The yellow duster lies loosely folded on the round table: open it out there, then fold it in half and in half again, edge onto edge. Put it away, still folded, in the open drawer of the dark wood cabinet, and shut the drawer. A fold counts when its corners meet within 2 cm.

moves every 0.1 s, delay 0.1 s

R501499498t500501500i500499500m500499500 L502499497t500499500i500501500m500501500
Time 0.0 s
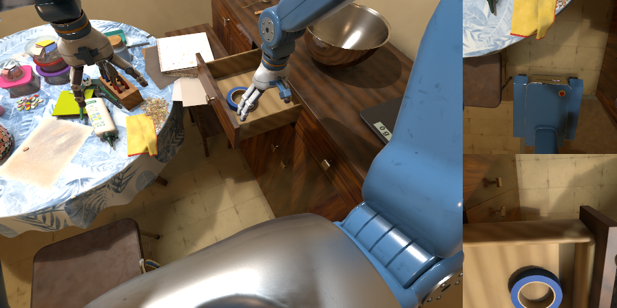C560 R524619358499600500408499460126t500425646i512574647m488574647e555504301 L427597350499600500592501540126t500575645i512426647m488426647e450515270 E477560

R495496497499500503500t500503501i500498501m500498501 L502498502501501500500t500497501i500502501m500502501
R484493494496500509500t500509503i500493502m500493502 L499499506503500501500t500491503i500507502m500507502
R476490492494501513500t500502501i500499501m500499501 L497499508505500502500t500497501i500502501m500502501
R473489491494501514500t500509503i500493502m500493502 L496499508505500502500t500490503i500508502m500508502
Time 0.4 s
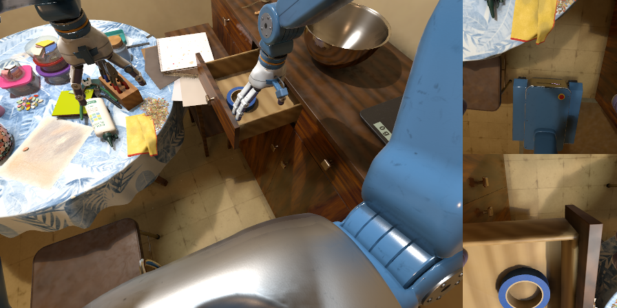C560 R518617356489599495409488461122t500431648i512569648m488569648e554503300 L426596353498600503592500540122t500569647i512430648m488430648e450515270 E477560

R472489491494500515500t500500498i500499499m500499499 L496499508505500501500t500500498i500502499m500502499
R472489491494500515500t500501498i500498498m500498498 L496499509506499501500t500500498i500503499m500503499
R473490492494500515500t500500499i500503499m500503499 L497499509505499502500t500502497i500500498m500500498
R472490491494500515500t500509501i500494501m500494501 L497499509505499502500t500498499i500502499m500502499
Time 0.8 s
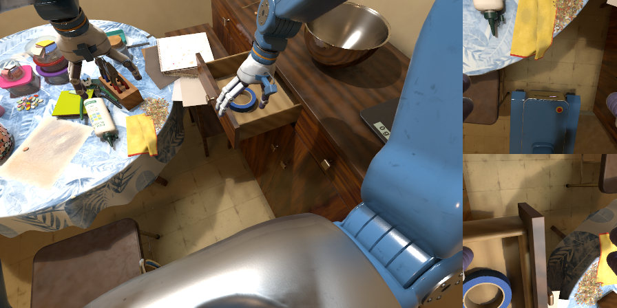C560 R505613353469594487413467463118t500432646i512568647m488568647e553503301 L424596358496599510591500541117t500568646i512434647m488434647e448516271 E477560

R472492491494500515500t500503499i500497499m500497499 L496500509505500502500t500496499i500503499m500503499
R471494491494500515500t500503499i500490499m500490499 L496499509506500502500t500495500i500504500m500504500
R471496491493500515500i500493498m500493498 L496499509506500502500t500496500i500504500m500504500
R471497491493501515500t500502499i500496499m500496499 L496499508505499502500t500496500i500505500m500505500
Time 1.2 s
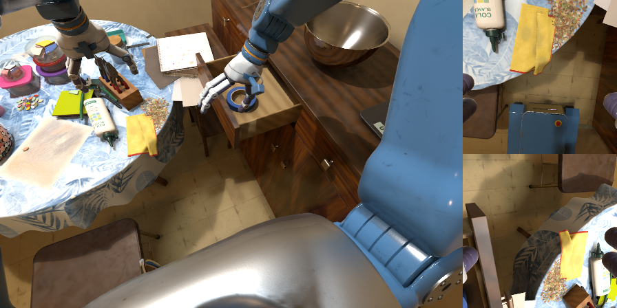C560 R492610349451585479422447467105t500437646i512559647m488559647e549505303 L422596363493598518591499542108t500563645i512438647m488438647e447517272 E477560

R468500490494501515500t500507500i500496500m500496500 L496500508505499502500t500492500
R462503488494500515500t500502501i500496501m500496501 L497500509505500501500t500497500i500504500m500504500
R458508487494500514500t500509501i500490501m500490501 L496499509505500501500t500493500i500505500m500505500
R456512487494500514500t500503500i500495500m500495500 L496499508505499502500t500498500i500505500m500505500
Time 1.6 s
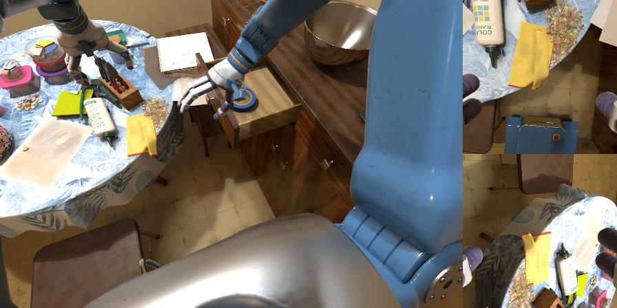C560 R476611345436572472434430472096t500441647i512554647m488554647e538509306 L419596369491597524590498543098t500557646i512443647m488443647e446519273 E477560

R457514487495500515500t500509499 L496500508505499502500t500492500i500505500m500505500
R457516487495500515500t500502499i500500499m500500499 L497500509505500502500t500498500i500505500m500505500
R458516487494501514500t500507500i500493500m500493500 L497499509505500502500t500493500i500505500m500505500
R456518486494501514500t500501500i500495500m500495500 L497499508506500502500t500494500i500505500m500505500
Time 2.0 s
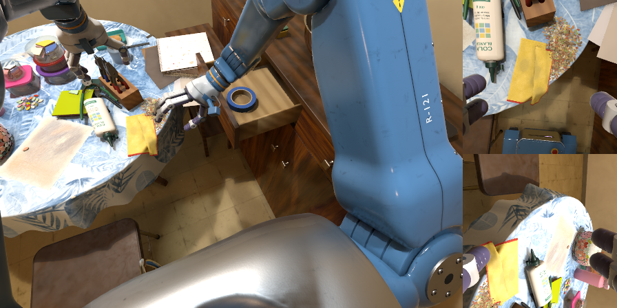C560 R458617341424556467448417479085t500448646i512550647m488550647e523519310 L417597374487594530590498544086t500552646i512449647m488449647e445521275 E477560

R456517486494500515500t500503500i500495500m500495500 L496499508506500502500t500492500i500505500m500505500
R457517486494500514500t500503499i500495500m500495500 L496499508505499502500t500494500i500505500m500505500
R456517486494500514500t500508500i500495500m500495500 L497499509505499501500t500494500i500505500m500505500
R457517486495500514500t500504500i500495500m500495500 L497500508505500501500t500501500i500505500m500505500
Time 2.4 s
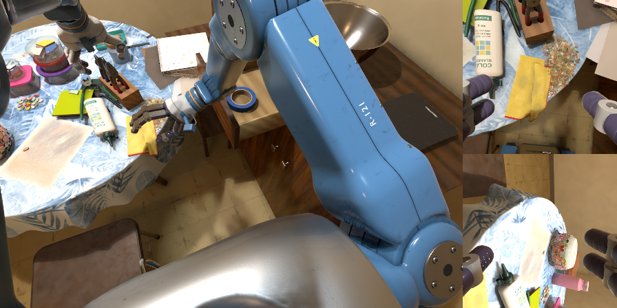C560 R439625336415537463465407486073t500453646i512544647m488544647e509534312 L414597379485592537589497545073t500544646i512454647m488454647e444522276 E477560

R457517485495501514500t500508500i500495500m500495500 L497500508505500502500t500495500i500505500m500505500
R457517485494501514500t500502500i500495500m500495500 L497499508505499502500t500496500i500505500m500505500
R467512487495500511500t500504500i500497500m500497500 L498499505504500501500t500496500i500505500m500505500
R485505492t500503500i500497500m500497500 Lt500497500
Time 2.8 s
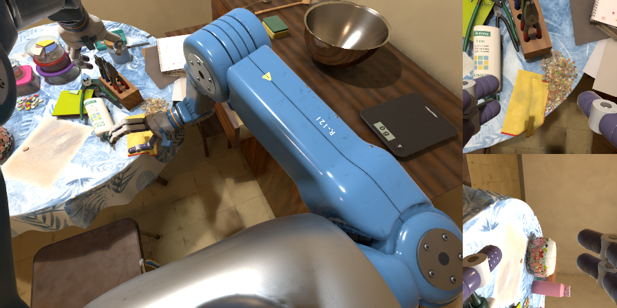C560 R422631332410519461482402493063t500458646i512538647m488538647e500551312 L412597383482589543589496546063t500540646i512459647m488459647e443524277 E477560

Rt500509499i500494499m500494499 Lt500490498i500509499m500509499
R502498496500501501500t500503500i500497500m500497500 L504498496501500501500t500496500i500503500m500503500
Rt500499500i500501500m500501500 Lt500501500i500501500m500501500
Rt500497500 Li500497501m500497501
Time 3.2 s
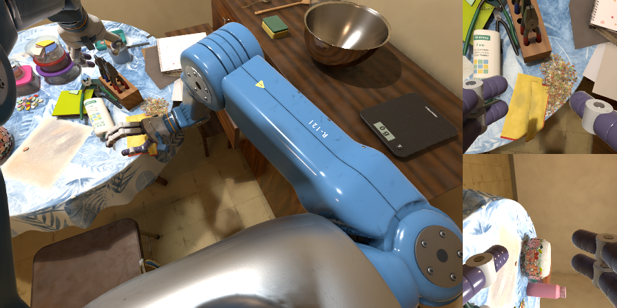C560 R421631332409517462484402493055t500463646i512535646m488535646e499552312 L412597384481588543589496546053t500535645i512465646m488465646e443524277 E477560

Li500498500m500498500
hold
R500498497
R500497496 L503498495
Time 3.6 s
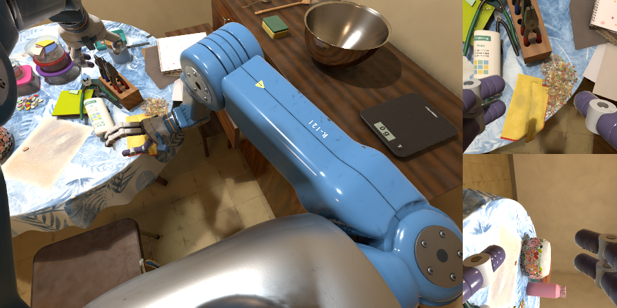C560 R421631331409517462484402493059t500461645i512537647m488537647e499552312 L412597384481588543589496546059t500538645i512463646m488463646e443524277 E477560

hold
hold
L502499497
hold
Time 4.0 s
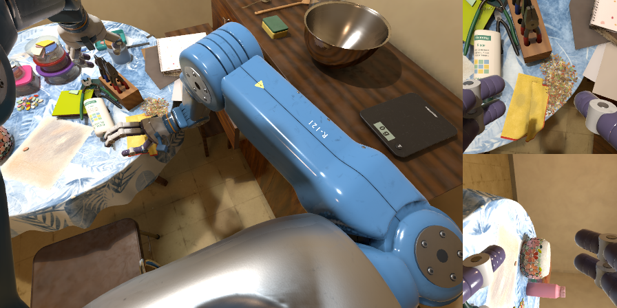C560 R421631331409517462484402493059t500461645i512537647m488537647e499552312 L412597383481588543589496546059t500538645i512463646m488463646e443524277 E477560

R501499497
R501502497e505521509 L502502496e487530515
R501507497e505527509 L502508496e487536515
R500514497e504533508 L502515497e488542515
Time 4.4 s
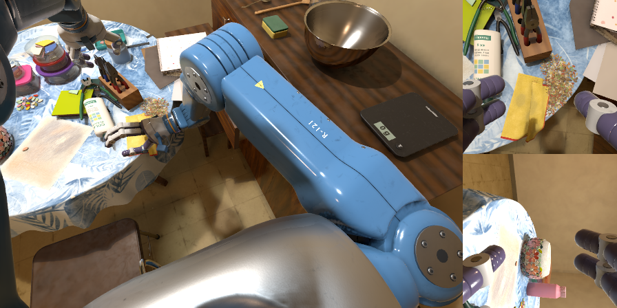C560 R421631331409517462484402493059t500461645i512537647m488537647e499552312 L412596383482588543589496546059t500538645i512463646m488463646e443524277 E477559

R500519497e504538509 L502520497e488546515
R500525497e505543509 L503526497e488549515
R501525498e505543510 L503526497e488549515
R501522498e505540509 L503522497e488548515
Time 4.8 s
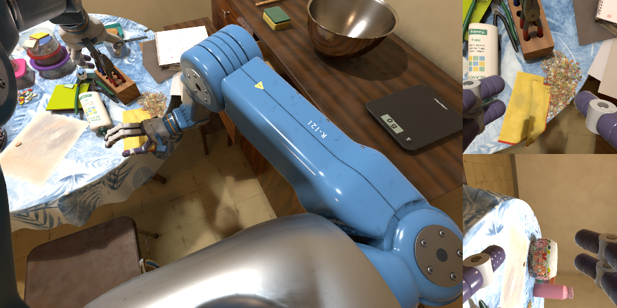C560 R421633331409517462484402493059t500461645i512537647m488537647e499553313 L412598383482588543589496546059t500538645i512463646m488463646e443524277 E477560

R501519497e504538508 L502520496e488547514
R500521496e504540507 L502522496e488548514
R500521497e504540508 L502522497e488548514
R501521497e504540508 L502522497e488548514
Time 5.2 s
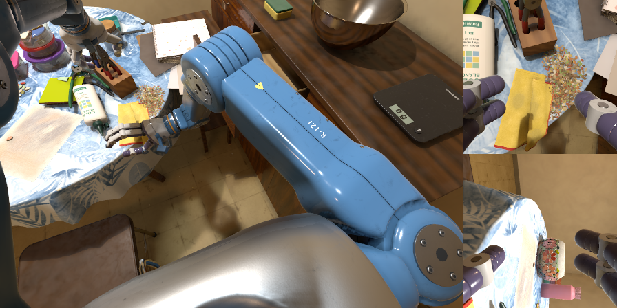C560 R421633332409517462484402493059t500461645i512537647m488537647e499554313 L412598384482588543589496546059t500538645i512463646m488463646e443525278 E477560

R501520498e504538507 L502521497e488547514
R501519497e504537507 L502519497e488546514
R500518497e504537507 L502519496e489545514
R500518497e504537507 L502520496e489545513
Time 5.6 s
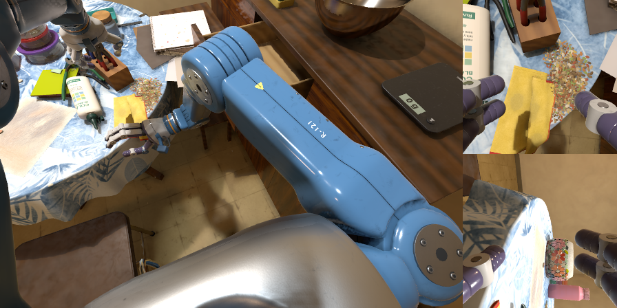C560 R421633332409517462484402493059t500461645i512537647m488537647e499553313 L412598384482588543589496546059t500538645i512463646m488463646e443525278 E477560

R500520498e504538507 L502521497e489546514
R501519498e504537507 L502520497e489545514
R501519498e504537507 L502519497e489545513
R501515497e504534506 L502516497e489544512
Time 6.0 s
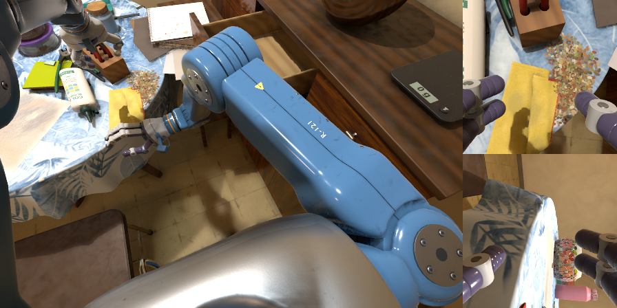C560 R421633332409517462484402493059t500461645i512537647m488537647e499553313 L412598384482588543589496546059t500538645i512463646m488463646e443525278 E477560

R500510497e503529506 L502511496e489540512
hold
L502499497
hold
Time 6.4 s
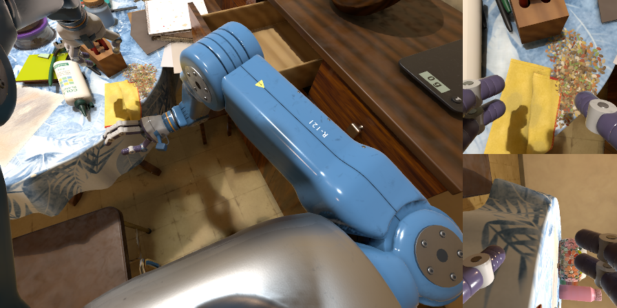C560 R421631332409517462484402493059t500461645i512537647m488537647e499552313 L412596384482588543589496546059t500538645i512463646m488463646e443524278 E477560

R501500497
hold
E501499
E516494
